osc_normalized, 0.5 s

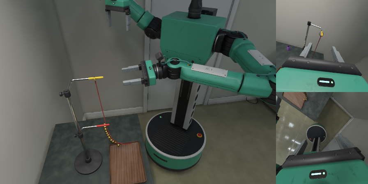R 439 -243 565, 0 0 -100, 0 -100 0, 110. L 632 -52 434, 65 -75 -12, -72 -66 20, 68. Camera 1103 350 815, -65 -47 -60, -58 81 0

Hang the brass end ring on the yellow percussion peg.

done
